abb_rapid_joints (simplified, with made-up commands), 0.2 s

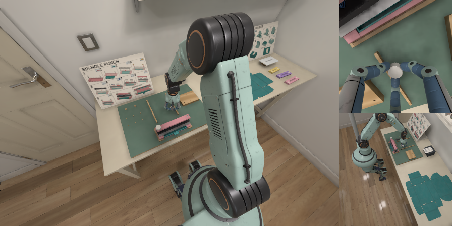R joints 5 28 107 2 35 -39, 455 -44 839, 1 0 -100, 85 53 1, 23, tips 0 -20 146, 16 9 145, -17 10 146. Torso joints 233. Base. Head -26 56. Camera 39 179 1469, 51 -25 -83, -44 -90 0
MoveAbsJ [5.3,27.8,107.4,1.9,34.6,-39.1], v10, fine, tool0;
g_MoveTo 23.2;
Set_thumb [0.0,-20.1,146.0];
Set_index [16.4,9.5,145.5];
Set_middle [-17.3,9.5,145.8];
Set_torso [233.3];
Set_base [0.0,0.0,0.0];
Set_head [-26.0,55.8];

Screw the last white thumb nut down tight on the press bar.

MoveAbsJ [6.6,21.7,110.7,2.5,37.4,-59.0], v300, fine, tool0;
g_MoveTo 8.2;
Set_thumb [0.0,-6.1,139.6];
Set_index [-0.4,-0.3,135.9];
Set_middle [-0.3,-0.1,136.5];
Set_base [-0.1,-0.2,0.0];
